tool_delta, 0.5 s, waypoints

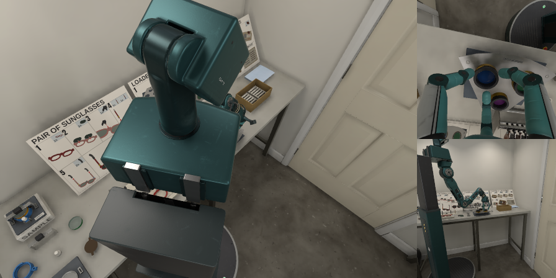R 134 896 684, 0 100 1, -89 0 -46, 53, tips 0 -35 152, 30 17 152, -31 18 152. Base. Camera 965, 2 82 57, 100 -2 0

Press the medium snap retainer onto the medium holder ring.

R500500494500500500491t500502499i497498499m504498500 B501500500
